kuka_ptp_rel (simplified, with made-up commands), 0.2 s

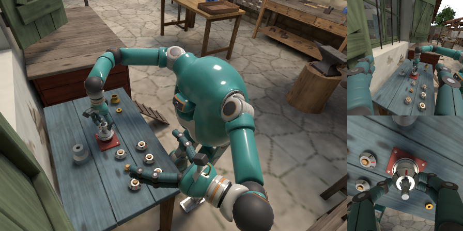R joints 95 53 -65 95 -89 94 -55, 509 -137 113, 0 1 -100, 45 -90 -1, 51, tips 0 -35 146, 12 34 146, -12 33 146. L joints 53 65 30 83 -54 90 -123, 471 359 452, 35 -93 -7, -93 -36 2, 126, tips 0 75 145, 12 -74 147, -12 -74 147. Torso joints 451. Base. Camera 612 625 852, -41 -61 -68, -86 51 6

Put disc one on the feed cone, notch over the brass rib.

R: PTP_REL {A1 -0.82, A2 -0.49, A3 -0.48, A4 -0.20, A5 -0.89, A6 -0.89, A7 -0.04}
R: GRIP(36.2)
